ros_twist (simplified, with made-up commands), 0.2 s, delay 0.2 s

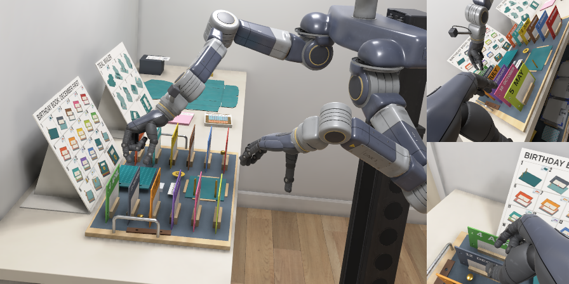R 654 93 162, 13 45 -88, 96 -28 -1, 16, tips 15 25 124, 15 68 125, 6 44 75, -10 40 66, -22 39 59. L 374 328 216, 14 -22 -97, -54 80 -26, 96, tips 15 12 123, 21 -106 124, 4 -106 125, -13 -107 122, -28 -104 102. Base. Camera 835 1600 763, -23 -91 -34, -97 22 7

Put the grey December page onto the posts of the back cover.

right_twist: {linear: {x: 0.000, y: 0.004, z: 0.001}, angular: {x: 0.00, y: 0.00, z: 0.00}}
right_gripper: {position: 0.016}
right_thumb: {thumb_x: 0.000, thumb_y: 0.000, thumb_z: 0.000}
right_index: {index_x: 0.000, index_y: 0.000, index_z: 0.000}
right_middle: {middle_x: 0.000, middle_y: 0.000, middle_z: 0.000}
right_ring: {ring_x: 0.000, ring_y: 0.000, ring_z: 0.000}
right_little: {little_x: 0.000, little_y: 0.000, little_z: 0.000}
left_twist: {linear: {x: 0.000, y: 0.000, z: 0.000}, angular: {x: 0.00, y: 0.00, z: 0.00}}
left_gripper: {position: 0.096}
left_thumb: {thumb_x: 0.000, thumb_y: 0.000, thumb_z: 0.000}
left_index: {index_x: 0.000, index_y: 0.000, index_z: 0.000}
left_middle: {middle_x: 0.000, middle_y: 0.000, middle_z: 0.000}
left_ring: {ring_x: 0.000, ring_y: 0.000, ring_z: 0.000}
left_little: {little_x: 0.000, little_y: 0.000, little_z: 0.000}
cmd_vel: {linear: {x: 0.000, y: 0.000}, angular: {z: 0.00}}
